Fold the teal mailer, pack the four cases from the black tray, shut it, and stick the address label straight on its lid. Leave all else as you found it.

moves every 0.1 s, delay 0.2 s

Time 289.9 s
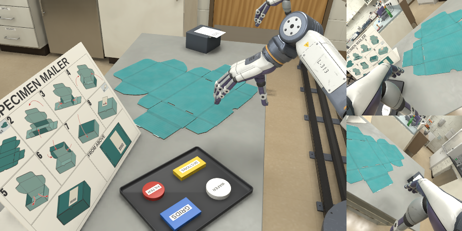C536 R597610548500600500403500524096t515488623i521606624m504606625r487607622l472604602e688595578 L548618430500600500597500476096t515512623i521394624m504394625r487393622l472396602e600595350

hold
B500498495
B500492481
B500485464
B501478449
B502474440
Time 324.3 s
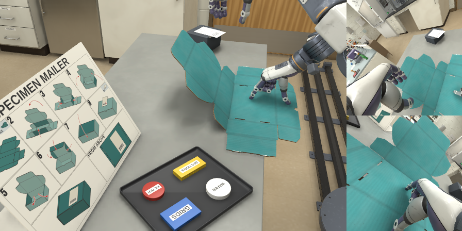C536 R583650483493600501403493523075t514482619i515601625m506544575r490540566l479539560e647627549 L544577470500600500566500425050t515486624i521421626m504421625r488420622l472418609e596569388

R538492493504498515500t501503502i500509498e509504508 L533538488500521500500
R532504495504498517500t501504503i500513497e512508508 L525544493500521499500
R527512496503498518500i500512497e514511507 L517549497500521499500
R525514496504498518500 L511552499500521499500
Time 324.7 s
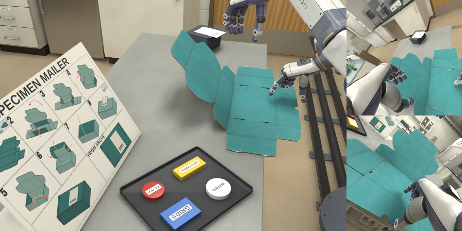C536 R599646480476597505405475520070t514486621i516597626m506544575r490540566l479539560e651629552 L557591466499600500543500410050t515486624i521421626m504421625r488420622l472418609e599580376

R526514496504498519500 L508553500500520500500
R527514495504497519500 L507554501500520500500
R526515496503497519500e525522501 L506554501500520500500
R525515496503498519500e535530499 L504556501500517500500
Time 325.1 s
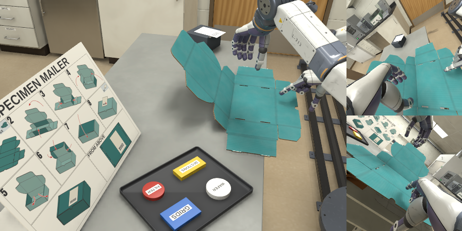C536 R609651479451587508415450516071t515488623i515605624m506544575r490540566l479539560e657634554 L562612465500600500515500401050t515486624i521421626m504421625r488420622l472418609e601592374

R525516497504498519500e541531498 L502556501500513500500
R522519497504498519500e539526499 L500556501
R517525498503499519500e537521499 L498554501500503500500
R506537499503499518500e530517497 L498540501
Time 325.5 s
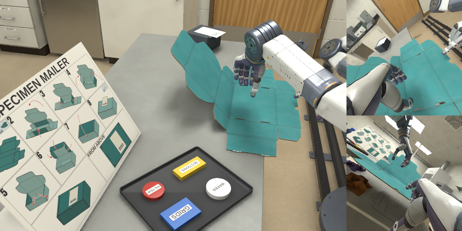C536 R618656478430571510430429510071t515488623i515605624m506544575r490540566l479539560e671646554 L563635466500600500493500400050t515486624i521421626m504421625r488420622l472418609e603603375

R494544501503499515500e517511494 L499523500500500500500
R477533505502499510500e500503496 L500513500
R466513508e489495500 L500511500
R472501507500500501500e489494502 L500512499
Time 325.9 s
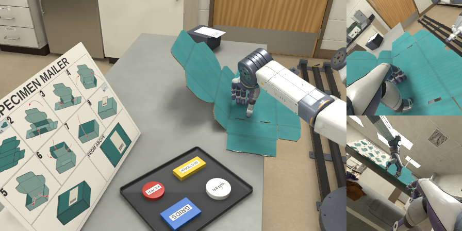C536 R618670478415552511448415507071t515488623i515605624m506544575r490540566l479539560e679650552 L563649466500600500492500400050t515486624i521421626m504421625r488420622l472418609e604607376

hold
Li500499500
Lt500498501
hold
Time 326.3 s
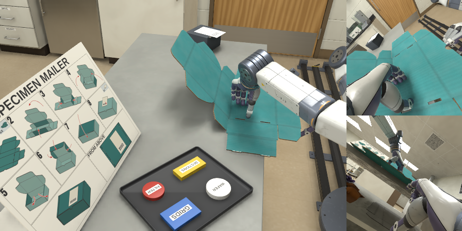C536 R610671480414550511451413506071t515488623i515605624m506544575r490540566l479539560e676649553 L563649466499600501492501400050t515487624i521422625m504421625r488420622l472418609e604608376

Li500499500
hold
R497502500 Lm499499500
Lt500498500i500498500
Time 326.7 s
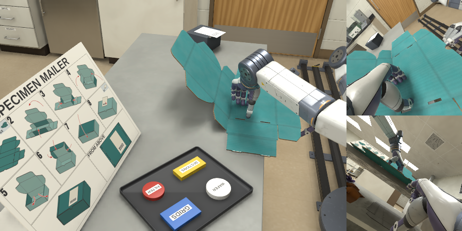C536 R610671480414550511450413506071t515488623i515605624m506544575r490540566l479539560e676649553 L563649466499600500492500400050t515486625i521421625m504421625r488420622l472418609e604607376

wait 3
Lm500500501
Li500499501
hold
Lt500498500
hold
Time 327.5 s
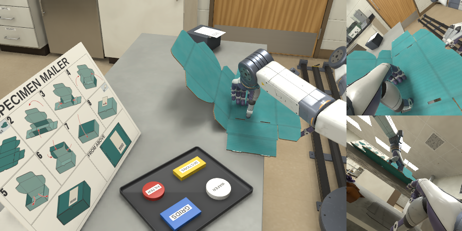C536 R610671480414550511450413506071t515488623i515605624m506544575r490540566l479539560e676649553 L563649466499600500492500400050t515486625i521421625m504421625r488420622l472418609e604607376

Li500498500m501499500
hold
Lt500497500
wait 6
Lm500500501
hold
hold
hold
hold
Lm499500500
hold
R499493501 Li499498500
R501482500500500499500
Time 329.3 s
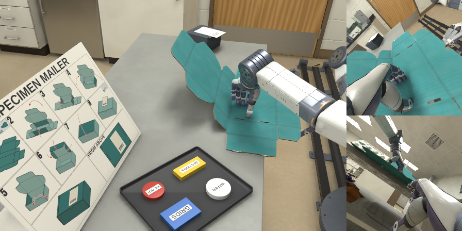C536 R610671480414550511450413506071t515488623i515605624m506544575r490540566l479539560e676649553 L563649466499600500492500400050t515486624i521421625m504420625r488420622l472418609e604608376

R501475500499501495500
R499473501498501492500e495493506
R497472502498500488500e491491506
R495471502498500484500i499504499 Lm501501500
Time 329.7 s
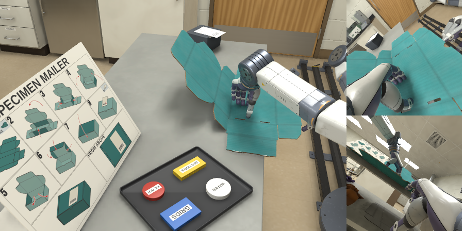C536 R611663480417555511445417508070t515488623i516602625m506544575r490540566l479539560e675647555 L563649466499600500492500400050t515486624i520421625m503420625r488420622l472418609e604607376

R492471502498500482500i500506498 Li501498500
R489473502497500482500i500508497
R486476502497500481500i501511496e481489498 L500512499i501499501
R485479503497500481500i501515495e479488496
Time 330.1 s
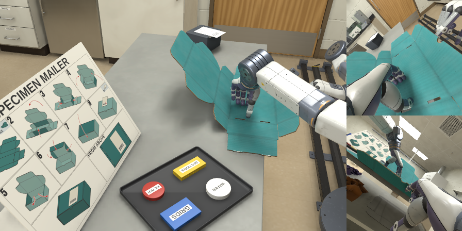C536 R609652481433574509427432510067t515488623i514596626m506544575r490540566l479539560e671644556 L562649466499600500492500400050t515485624i520420625m504421625r488420622l472418609e604607376

R482482503497500481500i501517494e479488495
R480485504497500481500i501518493e479489494
R478488505497500481500i502517493e479488494 Lm500499500
R477492506498500481500i502516493 Li502500500
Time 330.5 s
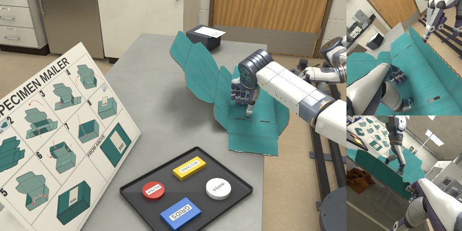C536 R604646481455589506412455512070t515488623i515601625m506544575r490540566l479539560e663640554 L562649466499600501493501400049t515485624i520419626m504421625r488420622l472418609e604607376

R476496506498500481500i501515493 Lt499499500i502501500
R476500506497500481500
R482502504498501486500 Lt499500500
R491502503499501492500 Li501502500
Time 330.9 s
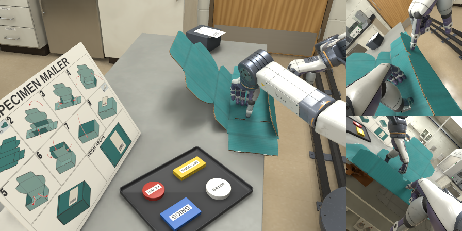C536 R597643483480598502403480512073t515488623i516609622m506544575r490540566l479539560e656635551 L562649466499600501493501400050t515485624i521419626m504420625r488420622l472418609e604607376

R508492499499499494500i499507497 Lt499500501
R524478497499497492500i499505497
R521470498499493491500i499502499 Li501502500
R503470502500489492500i500499500e484478505
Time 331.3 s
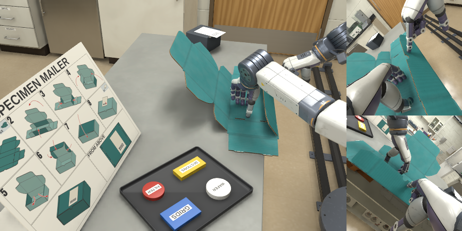C536 R601638483490600500401490510076t515488623i516614620m506544575r490540566l479539560e653634549 L562649467499600500493500400050t515485625i521420625m504420625r488420622l472418609e604607376

R477477507500487494500i500498501e484467517
R458487512500486495500i500494503e488469518 Lt500501500
R458507512500486497500i500494503 Li500502500
R471528510500487499500i500494502
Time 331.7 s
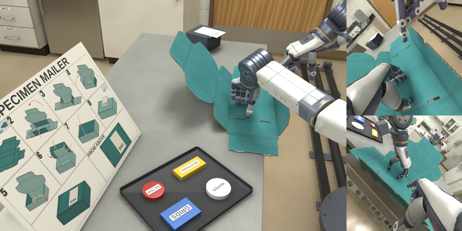C536 R596628485499600500400499493075t515488623i515612621m506544575r490540566l479539560e647623553 L563649467499600500492500400050t515485625i522420625m504420625r488420622l472418609e604607376

R485539509500486499500
R492538509500485500500e523518511
R494530509499483500500e521514511
R495522509499481500500
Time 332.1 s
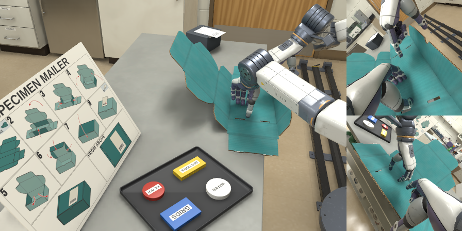C536 R588640488500600500404500473072t515488623i515605623m506544575r490540566l479539560e653626558 L563649467499600500492500400050t515486624i522421625m504420625r488420622l472418609e604607376

R494516510500479500500
R494515510500480500500
R495513508500485500500 Lt501501500i500502500
R497513504
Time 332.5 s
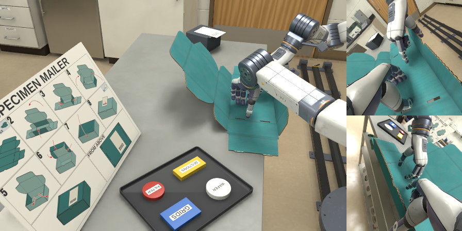C536 R587647492500600500415500447072t515487623i515606623m506544575r490540566l479539560e658627563 L563649467499600500492500400050t515485624i521421625m504420625r488420622l472418609e604607376

R498512501 Li499502500
R498511500
R499510500t500501500
hold
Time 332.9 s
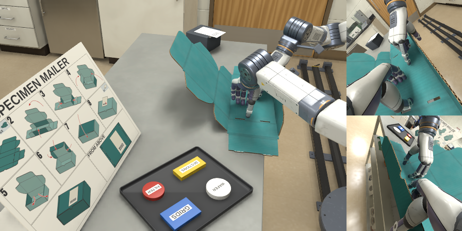C536 R586650493499600500419499442072t515487623i515606623m506544575r490540566l479539560e659628564 L563649467499600500492500400050t514486624i521421625m504420625r488420622l472418609e604607376

hold
hold
Lt503500501
Ri501498501 Li501501500
Ri501496501
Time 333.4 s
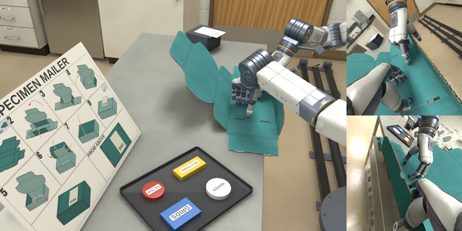C536 R586650493497600499419497442071t515488623i515606623m506544575r490540566l479539560e660629564 L563649467499600500492500400050t514485624i521421625m504420625r488420622l472418609e604608376

Rt500501500i502494502
Rt500503500i502493502
R498508501t500504500i502491503
Ri502490503
Ri501488503 Lt503501500
Ri501487503
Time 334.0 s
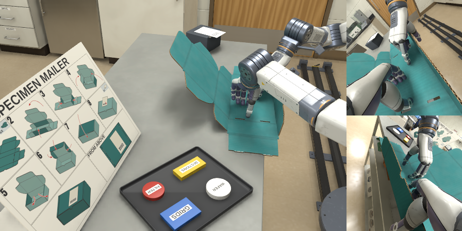C536 R586650493497600498419496442067t516492623i515604624m506544575r490540566l479539560e660629564 L563649467499600500492500400050t515485624i521420625m504420625r488420622l472418609e604607376

hold
Lt503501501i500502501
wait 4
Lt503502500
hold
Lt504502500i499502499
hold
Li499501499
Li500501500
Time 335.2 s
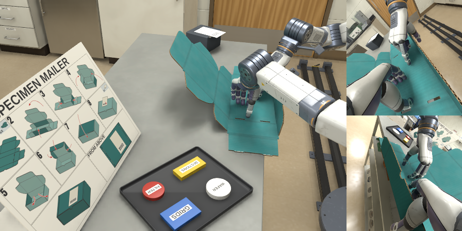C536 R586650493497600498419496442066t516492623i515604624m506544575r490540566l479539560e660629564 L563649467499600501492501400050t515486624i521421626m504420625r488420622l472418609e604607376

Rt499500500
Ri502488503
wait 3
R500509501
Ri501488503
Li500500501
L500510497t504505501i500497501m500498501r500497500l500497500
Rt500500501 L500498497m500498500
L500482498t504508501i500494500m500496500r500495500l500496500
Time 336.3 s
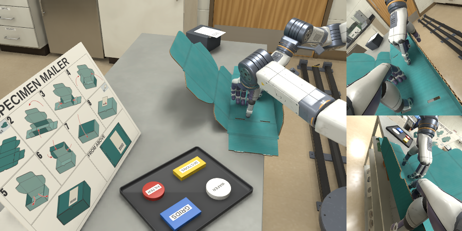C536 R586650493497600498418496442066t515492623i515603624m506544575r490540566l479539560e660629564 L563649467499600500492500400050t515486624i521421625m504420625r488420622l472418609e604607376

L499468499t500506500i501494500m500496500l501498500
Rt501501500 L497463498t497504499i500494499m500494500r500495500l501496500
L494473492500497497500l501499500e497485496
L489484486501493494500t498503500i500496500m500495500r500495500l500495499
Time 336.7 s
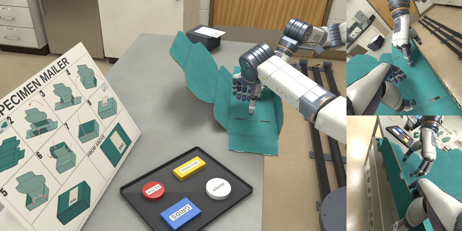C536 R585650492497600498419496442066t515492624i516602624m506544575r490540566l479539560e660629564 L563640466500600500492500400063t518493625i521415626m504416625r488415622l472413609e603603376

L485494480502490492500t499503500i500497500
L483498477502490491500t499504500i500496500m500496500r500495500l499495499
L483501475502490490500t499503500i500497500m500496500r500496500l500497499
L483502475502490491500t500505500i500495500m500495500r500495500l500496498
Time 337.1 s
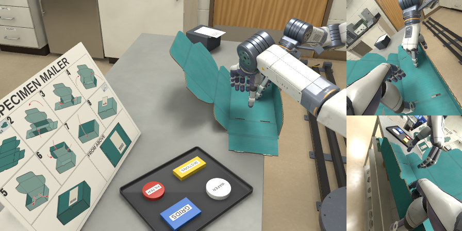C536 R585650492497600498419496442066t516492623i516602625m506544575r490540566l479539560e660629564 L559634460507600502502502400071t515496625i521410625m504410625r488410622l472408608e603601372

L483501475502489491500t500504500m500496500r500496500
Rt499500500 L483501476501489491500t500505500i500495500m500495500r500495500l500496498
L483501475501489491500l499495498
L483502475502490491500t500505500i500495500m500495500r500495500l499494497
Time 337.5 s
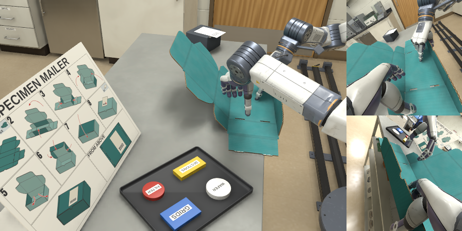C536 R585650492497600498419496442066t516492623i516602625m506544575r490540566l479539560e660629564 L553633450520598508517504402082t515502625i521405625m504405625r488404622l473406608e605601369

L483502475502490491500l499494497
L484502476501490491500t500505499i500496500m500495500r500495500l500495497e501495496
L483501476501489491500i500497500
L483501475502489491500t500505499i500496499m500495500r500495500l499494497
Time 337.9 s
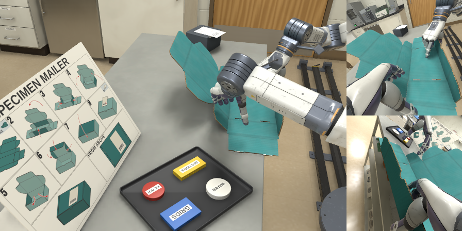C536 R585650492497600498419496442066t516492623i516602625m506544575r490540566l479539560e660629564 L547634439530594514532504405093t515507624i521399625m504400626r488399622l473402606e606601367

Ri500489503 L483502475502489491500l499494497
L484502476502490492500
L489501485501494494500
L495501494
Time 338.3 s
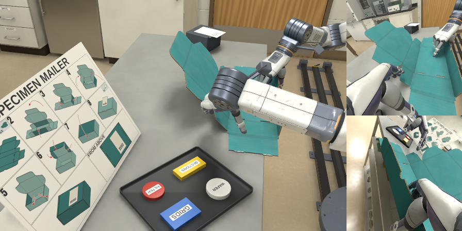C536 R585650492497600498419496442065t516492623i515602625m506544575r490540566l479539560e660629564 L541634429539589522546501411096t515512623i521395624m504395626r488394622l472397603e606600367

Ri501490502
hold
Ri501491502
L499501500
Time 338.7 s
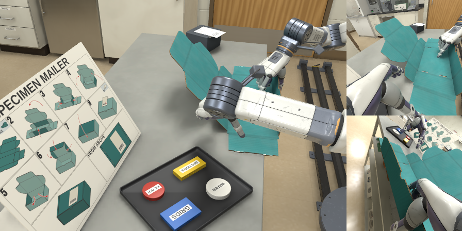C536 R585650492497600498419496442066t515492623i515602625m506544575r490540566l479539560e660629564 L540633427542588524549500413096t515513623i521395624m504394626r488393622l472396602e606599367

Ri501490502
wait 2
Ri501489503
Lm500501500
L499501500500499500500i498500500m500517499r500511501l500502501
Li496500499m500549483r500542494l502524507
Li495500499m502557459r501560471l506554496
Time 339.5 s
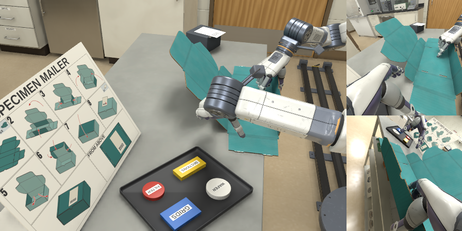C536 R585650492497600498419496442066t515492623i515602625m506544575r490540566l479539560e660629564 L540633427542588524550500413096t515513623i521395624m504398626r488396622l472396603e606599367

Ri501490502 Lm503540453r503551447l507561468
Li498497499m502515467r501525454l505539455
Lr501505474l501512464
Lm500501496l500500483
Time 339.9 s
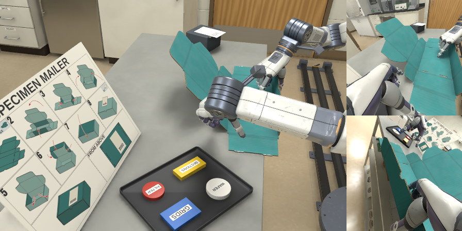C536 R585650492497600498419496442066t515492623i515602625m506544575r490540566l479539560e660629564 L540633427541588524550500414070t515512623i516398625m506456579r489460575l479462577e606599367

Lm500500498r500499497
Lr500500498l500499497
Rt501500500
hold
Ll501500500
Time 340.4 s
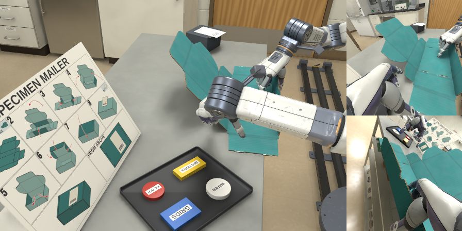C536 R585650492497600498419496442066t516492623i515602625m506544575r490540566l479539560e660629564 L540633427541588524550500413072t515512623i515394624m506456574r490460566l479461560e606599367

hold
Rt499500500
L498502501t500498501i500502501
L497505502
L495507503t500494502i500501500
L495508503t500490503i499506502m500500499r500500499l500500499
L495507503t500495501i499505501m500501500r501500500l501500500
L495507503t500496501i500509502m500500499l500500499
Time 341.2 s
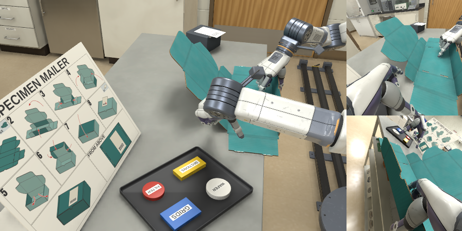C536 R585650492497600498419496442066t516492623i515602625m506544575r490540566l479539560e660629564 L539635427541588524550500413067t515509624i515397624m506456574r490460566l479461560e605600368

L494507503t500503499i500502500m500500501r500500501l500500501
L495507503t500497501i500504501m500499500r499500500l499500500
L495507503t500487502i500512502m500500497r499500497l500500498
L495508503t500498499i500502499m500500501r500499500l501500500
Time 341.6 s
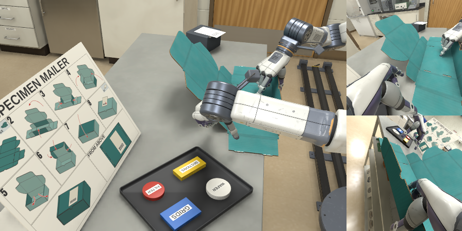C536 R585650492497600498419496442066t516492623i515602625m506544575r490540566l479539560e660629564 L537637428541588524550500413059t515505625i515404626m506457574r490460566l479461559e604601371

L495508503t500497498m500500501r500500501
L495508504t500506498m500500502
L498511509t500500499i500501499
L504520518t500498500i500505500
